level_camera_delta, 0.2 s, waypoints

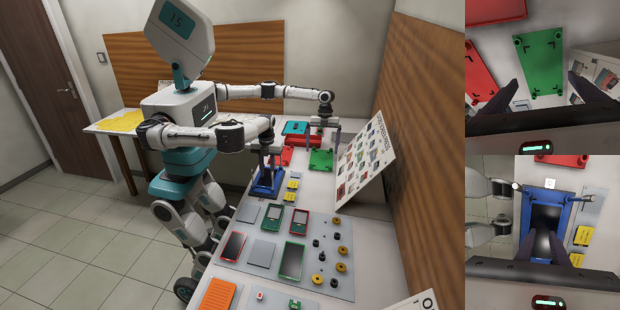R 97 665 948, 0 100 0, 93 0 -36, 34. L 384 654 1108, -9 97 -24, 94 0 -34, 122. Base. Camera 1516, -5 50 86, 100 9 0

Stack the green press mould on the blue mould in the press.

R500512500499498500500 L501500500 B500500500
